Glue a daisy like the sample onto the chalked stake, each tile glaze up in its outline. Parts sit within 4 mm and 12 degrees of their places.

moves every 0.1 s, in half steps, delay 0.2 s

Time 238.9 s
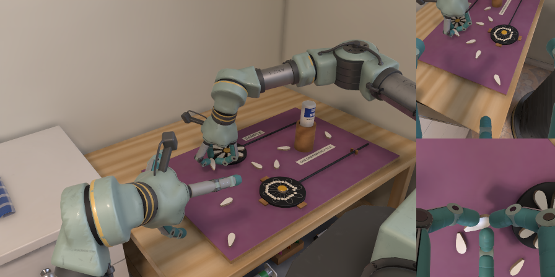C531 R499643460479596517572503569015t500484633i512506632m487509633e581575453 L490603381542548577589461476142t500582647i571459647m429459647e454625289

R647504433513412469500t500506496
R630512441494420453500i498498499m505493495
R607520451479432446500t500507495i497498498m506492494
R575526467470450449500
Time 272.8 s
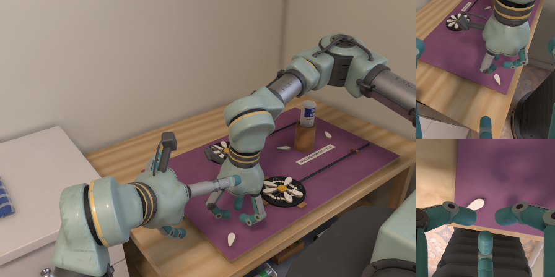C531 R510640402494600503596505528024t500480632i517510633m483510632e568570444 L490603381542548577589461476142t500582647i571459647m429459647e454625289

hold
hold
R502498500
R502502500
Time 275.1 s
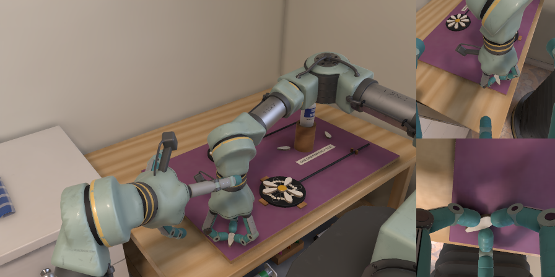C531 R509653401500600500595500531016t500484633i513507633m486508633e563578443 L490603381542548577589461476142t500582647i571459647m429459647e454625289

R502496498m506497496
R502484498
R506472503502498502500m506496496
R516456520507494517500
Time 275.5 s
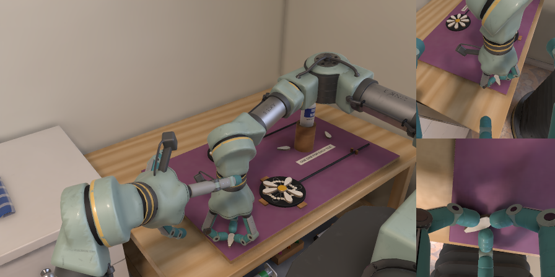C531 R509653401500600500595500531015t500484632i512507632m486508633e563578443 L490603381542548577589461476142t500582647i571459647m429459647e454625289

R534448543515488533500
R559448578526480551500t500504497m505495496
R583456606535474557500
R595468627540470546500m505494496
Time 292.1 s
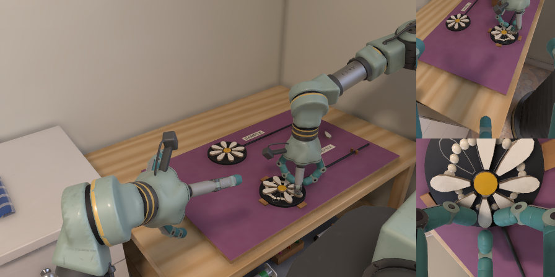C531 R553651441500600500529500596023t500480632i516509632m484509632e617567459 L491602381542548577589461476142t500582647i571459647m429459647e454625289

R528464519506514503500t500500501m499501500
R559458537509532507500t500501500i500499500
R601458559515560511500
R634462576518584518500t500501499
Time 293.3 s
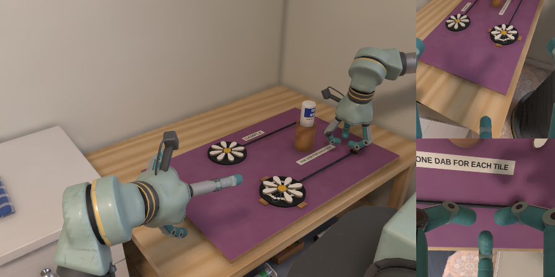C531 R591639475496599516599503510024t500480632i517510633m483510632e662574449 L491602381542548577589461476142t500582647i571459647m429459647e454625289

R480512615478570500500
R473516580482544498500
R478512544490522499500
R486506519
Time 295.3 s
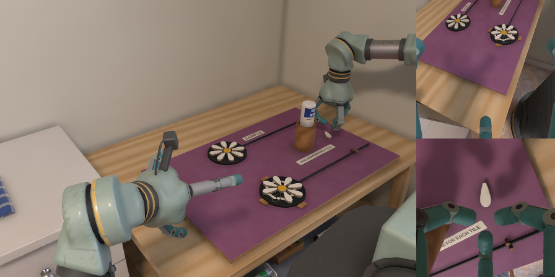C531 R590642501500600500589500454024t500480632i517510633m483510632e644574456 L491602381542548577589461476142t500582647i571459647m429459647e454625289

R502534500
R502516498
hold
hold
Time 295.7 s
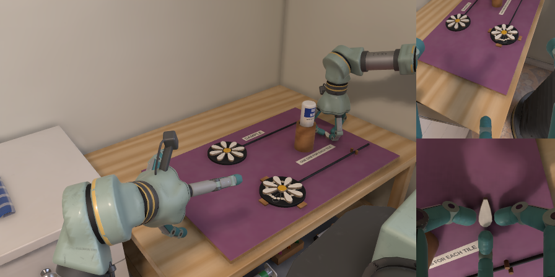C531 R590652503500600500592500460024t500480632i517510633m483510632e642578457 L491603381542548577589461476142t500582647i571459647m429459647e454625289

hold
R500496498t500504500i496498500m503498500
Rt500505500m504498500
Ri495497500m504498500
Rt500504500i495497500m504498500
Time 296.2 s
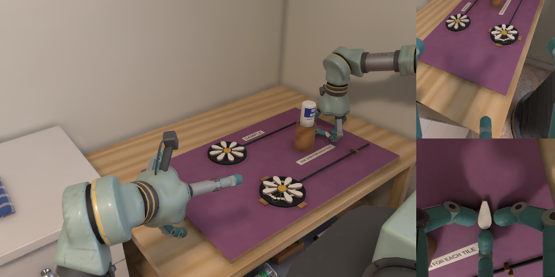C531 R590653503500600500592500460023t500481632i516510633m483510632e643579457 L491602381542548577589461476142t500582647i571459647m429459647e454625289

Rt500499500i499500500m502499500
Rt500501498i497498497m503498498
Rt500503497i494496495m505497496
Rt500506496i493495494m506496495
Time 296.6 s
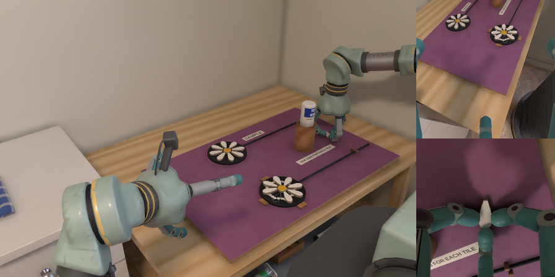C531 R590653503500600500592500460016t500484633i513508634m487508633e643579457 L491602381542548577589461476142t500582647i571459647m429459647e454625289

R500494498t500505497i494496495m505497496
R500484498t500504498i495496496m504498497
R503472494
R516462477506506501500
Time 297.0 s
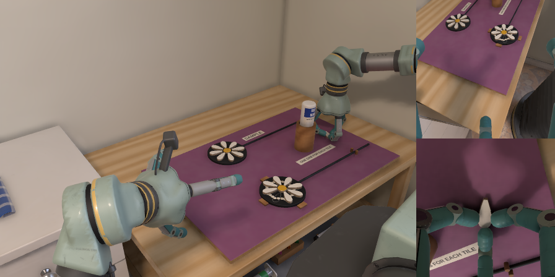C531 R590653503500600500592500460015t500483632i513508633m487507632e642579457 L491602381542548577589461476142t500582647i571459647m429459647e454625289

R528460452512512501500
R532466411518520504500
R523472376520524506500
R504480346519530508500
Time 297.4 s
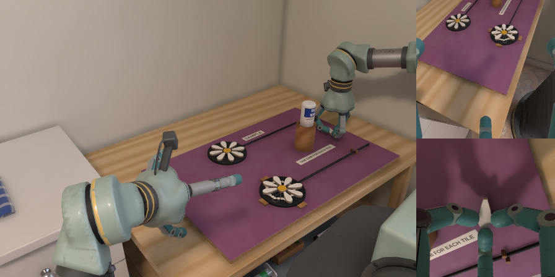C531 R592649501500600502591501458015t500483633i513508633m487507632e647577456 L491603381542548577589461476142t500582647i571459647m429459647e454625289

R483484332517532510500
R457488327513534511500t500505497i495494495
R437492332509536513500i494494495m505497497
R418494340501536514500t500506497e437480528
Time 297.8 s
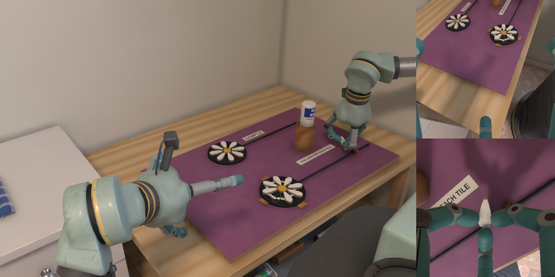C531 R593645477497599514583511445015t500483633i513508633m487507632e661579450 L491602381542548577589461476142t500582647i571459647m429459647e454625289

R401498350497536516500
R386498365491534513500t500506496
R370500378485534511500
R359502393482532504500
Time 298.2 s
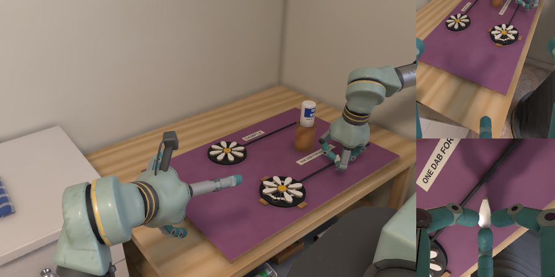C531 R579644453493598518570518430015t500483633i513508633m487507632e655577452 L491603381542548577589461476142t500582647i571459647m429459647e454625289

R350504406478532500500
R350506422478528496500
R359508439479526492500
R384510455483520490500i494493495e354510491
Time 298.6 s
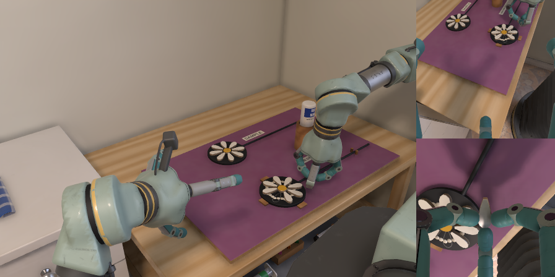C531 R557645437493599510556512418015t500483633i513508633m487507632e628575460 L491603381542548577589461476142t500582647i571459647m429459647e454625290

R411512468487514491500
R445510481493508493500
R473506490
hold
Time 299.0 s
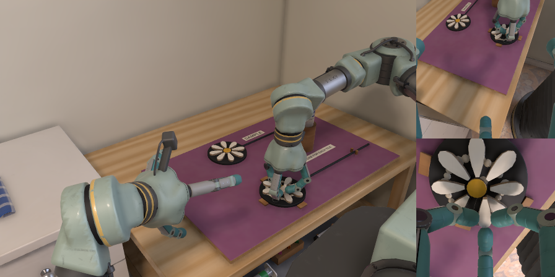C531 R540647430499600502548502412015t500483633i513508633m487507632e604576459 L490603381542548577589461476142t500582647i571459647m429459647e454625289

hold
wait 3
R502498500
R504498502m504498498
hold
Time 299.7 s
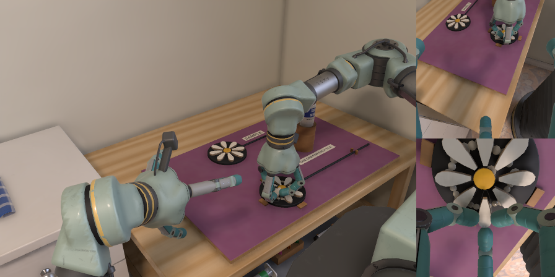C531 R537648429500600500546500411015t500483633i513508633m487507632e599577459 L490603381542548577589461476142t500582647i571459647m429459647e454625289

hold
hold
Rt500507495i494492494
hold
hold
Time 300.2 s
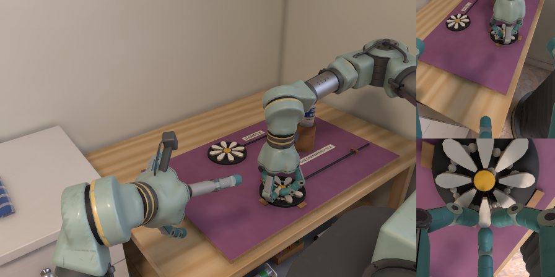C531 R537648429500600500546500411015t500483633i513508633m488507632e600577459 L490603381542548577589461476142t500582647i571459647m429459647e454625289

R502506500
R504514500498500500500
R504520500
R504520500
hold
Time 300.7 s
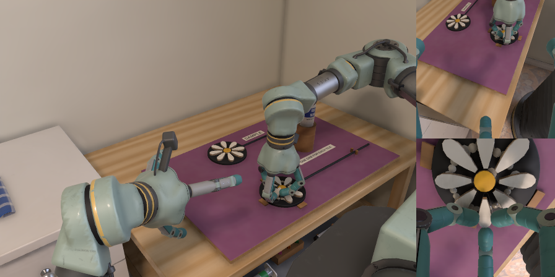C531 R537649429500600500546500411015t500483633i513508633m488507632e600578459 L490602381542548577589461476142t500582647i571459647m429459647e454625289

hold
R502502498t500506496m503497498
hold
hold
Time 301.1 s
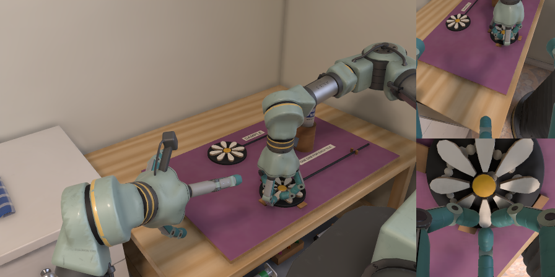C531 R537651429500600500546500411015t500483632i513508633m488507632e600579459 L491602381542548577589461476142t500582647i571459647m429459647e454625289

R502498500
hold
hold
hold
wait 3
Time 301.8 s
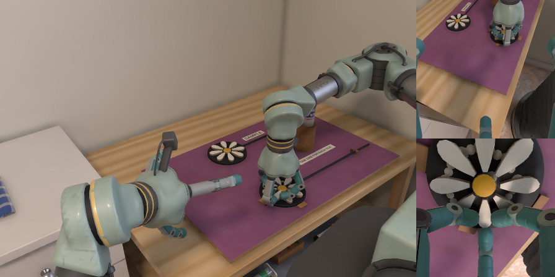C531 R537651429500600500546500411015t500483632i513508633m488507632e600579459 L491602381542548577589461476142t500582647i571459647m429459647e454625289

hold
Rt500505497i496494496m502498499
Rt500501499i499498499m500499500
Rt500499500i501500500m499500500
Rt500497500i502501500m498502500
Rt500496500i503502500m497503500
Ri503502500m497502500
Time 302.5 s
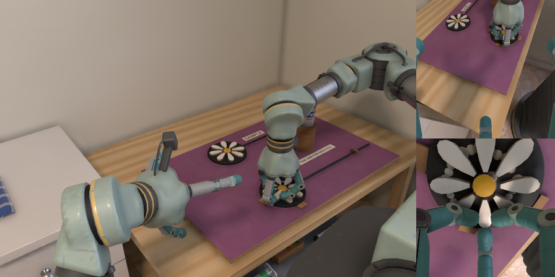C531 R537651429500600500546500411016t500483632i514508633m487507632e600579459 L490603381542548577589461476142t500582647i571459647m429459647e454625289

Rt500497501
Ri502501501
R502496498t500498501
R502486498t500498501i502501501
R502472498t500498501
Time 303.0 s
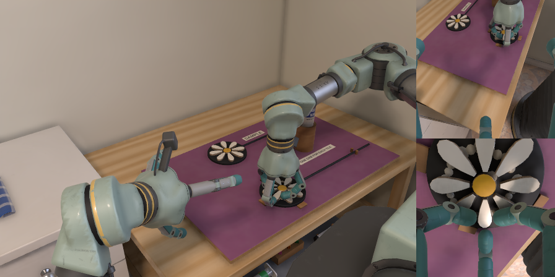C531 R537651429500600500546500411022t500480632i516509632m484509632e600579459 L490602381542548577589461476142t500582647i571459647m429459647e454625289

R502446502502502502500t500500501i502501500m499501500
R501418508507504507500t500502500i500500499
R500386518513506515500
R499362530520508524500
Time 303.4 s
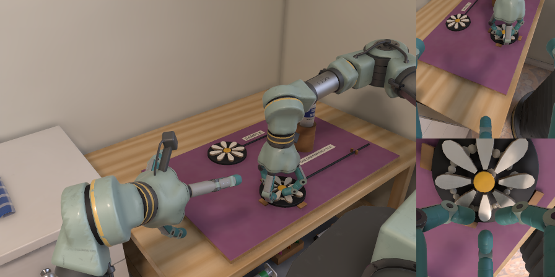C531 R537646430500600500546500411025t500478633i518510633m484509632e600577459 L490603381542548577589461476142t500582647i571459647m429459647e454625289

R498348544525510530500
R495346552531512535500
R495358556531512535500
R495376556527510533500
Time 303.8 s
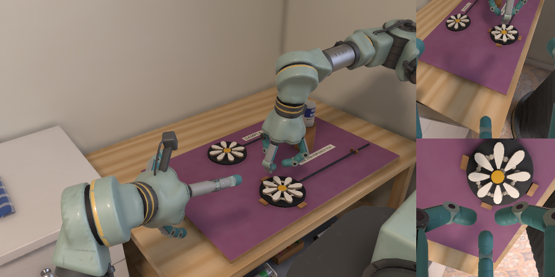C531 R536626435488599511541515410024t500480633i517510632m483510633e606566458 L491602381542548577589461476142t500582647i571459647m429459647e454625289

R495404552522508526500
R496430542514506519500
R497458528
hold
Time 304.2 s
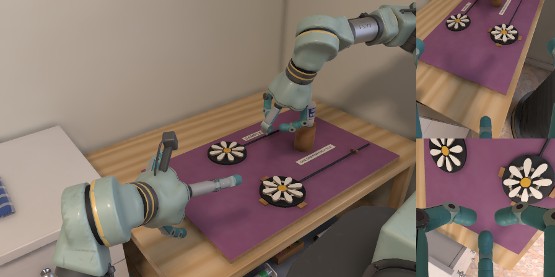C531 R535607444473593526532534412024t500480633i517510632m483510633e615557456 L491602381542548577589461476142t500582647i571459647m429459647e454625289

hold
R502496500
hold
hold
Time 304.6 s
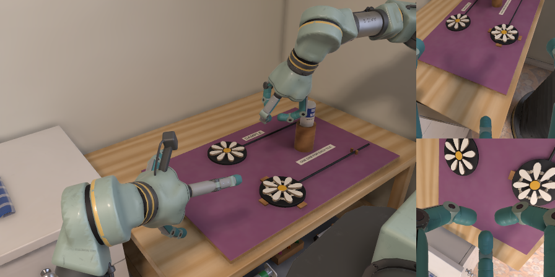C531 R534604447470591528530537412024t500480633i517510632m483510633e617556455 L491603381542548577589461476142t500582647i571459647m429459647e454625289

hold
hold
hold
hold
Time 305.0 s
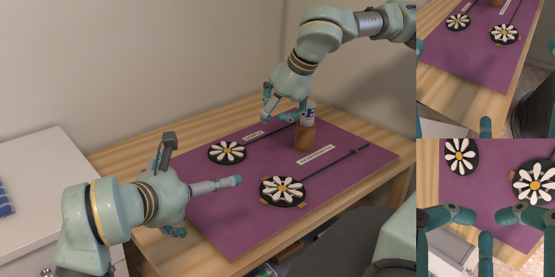C531 R534604447470591528530537412024t500480633i517510632m483510633e618556455 L491602381542548577589461476142t500582647i571459647m429459647e454625289

hold
hold
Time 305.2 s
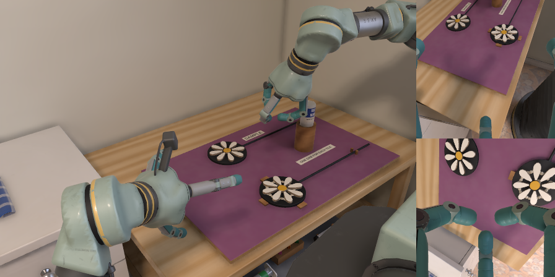C531 R534604447470591528530537412024t500480633i517510632m483510633e618556455 L491602381542548577589461476142t500582647i571459647m429459647e454625289

hold
hold
hold
hold
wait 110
done
